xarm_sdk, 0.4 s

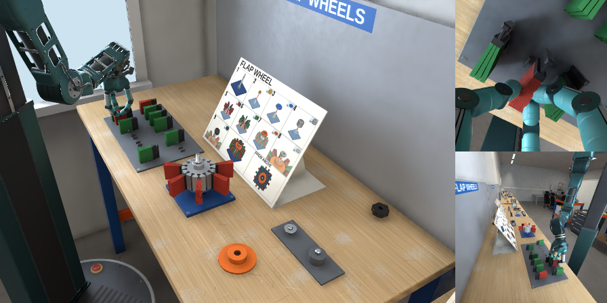R 4 393 63, 0 0 -100, 82 -57 0, 11, tips 0 -21 153, 9 5 151, -10 6 151. Base. Camera 833 -650 765, -31 77 -56, 93 37 0
arm.set_servo_cartesian([4.4, 392.5, 62.7, 179.8, -0.2, 55.6])
arm.set_gripper_position(65)
arm.move_thumb(0.0, -20.6, 153.1)
arm.move_index(8.6, 5.0, 150.8)
arm.move_middle(-9.7, 5.6, 150.8)
base.move(0.0, 0.0, 0.0)

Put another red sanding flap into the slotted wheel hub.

arm.set_servo_cartesian([40.6, 373.9, 136.2, 180.1, -0.3, 45.8])
arm.set_gripper_position(0)
arm.move_thumb(0.0, -7.2, 147.7)
arm.move_index(3.5, -2.1, 146.6)
arm.move_middle(-2.7, -0.4, 146.8)
base.move(0.1, 0.0, 0.0)
